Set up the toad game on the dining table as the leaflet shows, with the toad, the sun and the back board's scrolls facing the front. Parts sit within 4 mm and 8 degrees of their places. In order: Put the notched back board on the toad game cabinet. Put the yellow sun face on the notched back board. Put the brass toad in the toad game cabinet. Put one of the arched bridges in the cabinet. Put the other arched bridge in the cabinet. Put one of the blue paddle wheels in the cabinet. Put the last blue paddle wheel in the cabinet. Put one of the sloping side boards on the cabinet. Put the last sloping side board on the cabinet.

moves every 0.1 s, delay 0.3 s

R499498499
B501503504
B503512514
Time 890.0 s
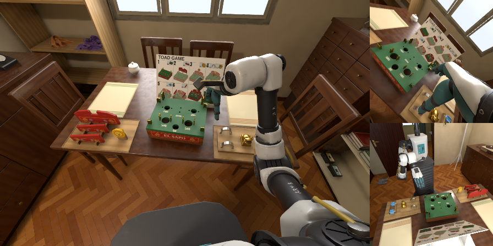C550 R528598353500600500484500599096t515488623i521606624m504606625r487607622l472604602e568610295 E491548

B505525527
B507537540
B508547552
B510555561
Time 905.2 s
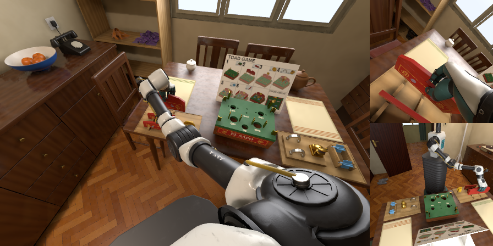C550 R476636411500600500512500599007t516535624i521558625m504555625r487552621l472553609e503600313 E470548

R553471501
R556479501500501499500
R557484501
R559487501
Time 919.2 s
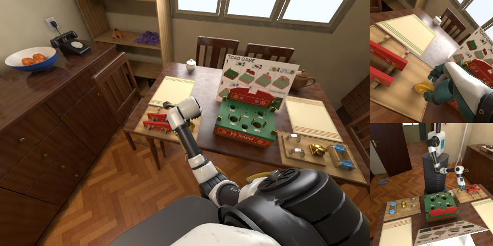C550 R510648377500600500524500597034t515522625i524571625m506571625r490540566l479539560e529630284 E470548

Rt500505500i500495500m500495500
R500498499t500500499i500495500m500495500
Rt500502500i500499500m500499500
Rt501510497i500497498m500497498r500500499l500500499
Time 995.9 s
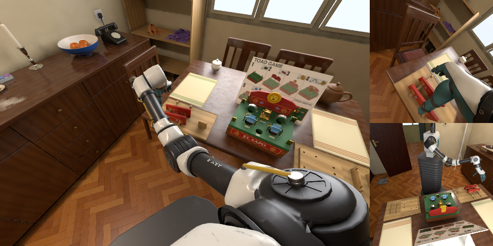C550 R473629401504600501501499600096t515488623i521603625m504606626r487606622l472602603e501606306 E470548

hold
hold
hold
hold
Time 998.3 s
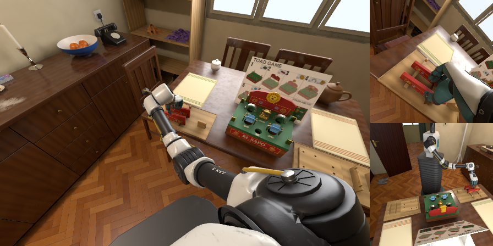C550 R485647397500600500532500595035t515522625i521572625m504572625r488573622l472575609e507615301 E470548

R500518499t500506500i500495500m500495500r500495500l500495500
R500520499t500505500i500495500m500495500r500495500l500495500
R500517499t500505500i500495500m500495500r500495500l500495500
R500513499t500505500i500495500m500495500r500495500l500494500
R500507499t500505500i500495500m500495500r500495500l500494500
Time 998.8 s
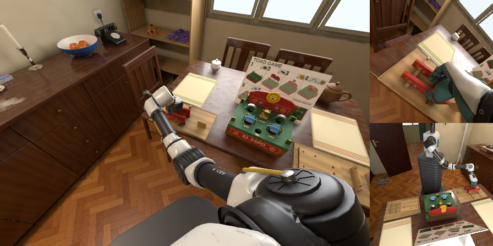C550 R485651397500600500532500595025t515528625i521567625m504567625r488568622l472571609e508615300 E470548

Rt500505500i500495500m500495500r500495500l501494500
Rt500506500i500495500m500495500r500494500l501494500
Rt500501500i500499500m500494500r500494500l500494500
Rt500504498i500498499m500499499r500494500l500494500
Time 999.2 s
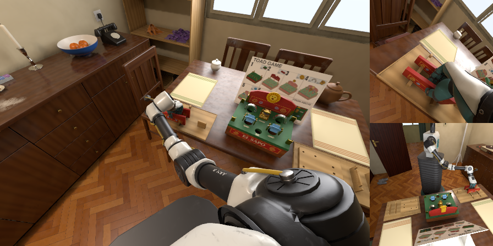C550 R486658397500600500532500595013t515534625i521561625m504561626r488562622l472564610e508616299 E470548

Rt501512496i500494498m500498498
Rt502520493i500491497m500497498
Rt502524491i500488496m500495498r501496498
Rr501495498
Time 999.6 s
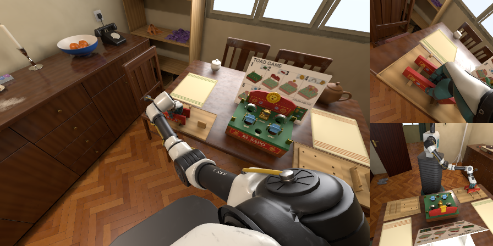C550 R486658397500600500532500595010t515534625i521559626m504557626r487555622l472556610e508616300 E470548

Rt502522492
hold
R499496499
R499488499
R499478499
R500467499
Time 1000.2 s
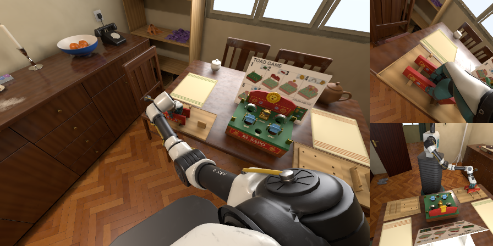C550 R486658397500600500532500595007t516536625i522559626m504557625r488554622l473554610e508616299 E470548

R501460499
R502450499
R504445499
R509447498500498500500t500521492
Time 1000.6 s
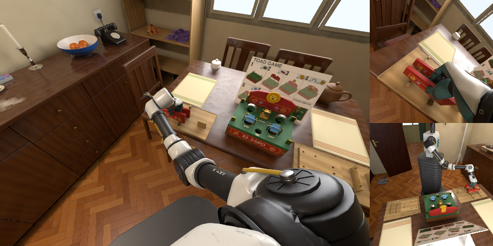C550 R486651397500600500532500595007t516536625i522559626m504557625r488554622l473554610e508615300 E470548

R515455498500494499500
R523470499500488499500
R530484500500483499500
R537494499500481499500
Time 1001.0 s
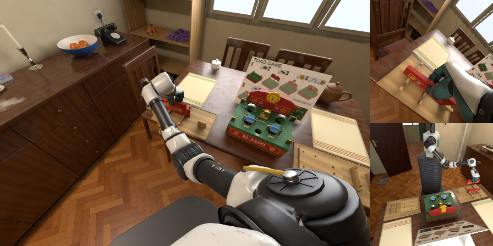C550 R487632397500600500532500595007t516536625i522559626m504557625r488554622l473554610e507612303 E470548

R541496499500480499500
R542496499500480499500
R542496499501480499500
R541496499501480499500
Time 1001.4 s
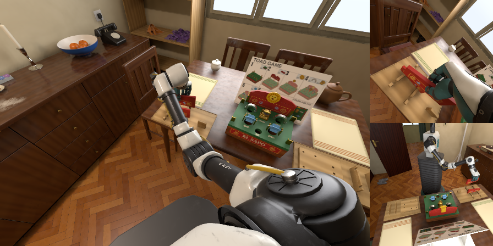C550 R499624397501600500512500599007t516536625i522559626m504557625r488554622l473554610e517614306 E470548

R542496499500480499500
R542496499500480500500
R542496499500480500500
R542496499500479500500
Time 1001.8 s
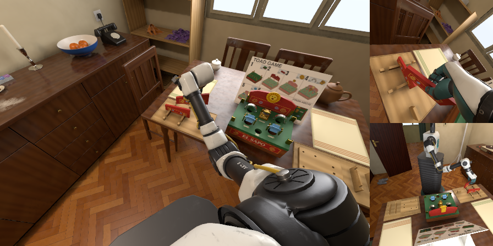C550 R515624397502600502484499599007t516536625i522559626m504557625r488554622l473554610e540616308 E470548

R542496499500480499500t499521492i498487495r500495498
R542496499500480499500
R542496499500480500500
R542496499500480500500
